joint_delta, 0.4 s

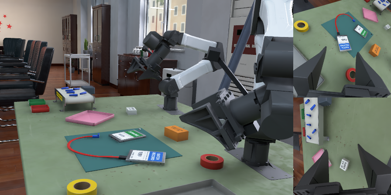R joints 3 -64 142 68 108 -111, 214 -383 154, 55 -27 -79, -82 -38 -43, 75. L joints -56 -8 131 80 36 71, 281 337 159, 54 -64 -54, -70 -70 13, 75. Camera 567 893 309, -30 -93 -19, -95 30 4

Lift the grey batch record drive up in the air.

L616515435450588342500
